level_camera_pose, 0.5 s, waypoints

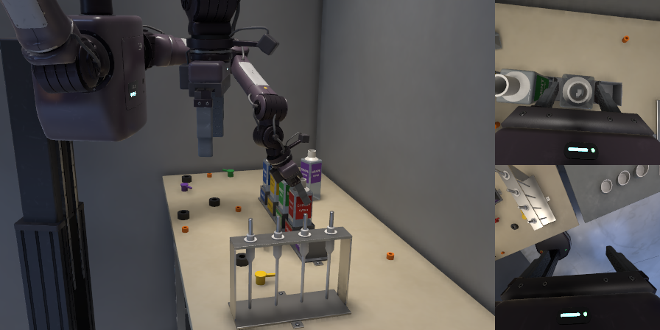R -54 185 740, 0 100 0, -8 0 -100, 110. L 158 496 1318, 48 87 12, 23 0 -97, 72. Base. Camera 634, 0 29 96, 100 -1 0
R486546435500600500492500400110 L540624579548587512523500403072 B500500500

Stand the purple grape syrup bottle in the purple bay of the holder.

L540620579548587512523500403077 B500501500
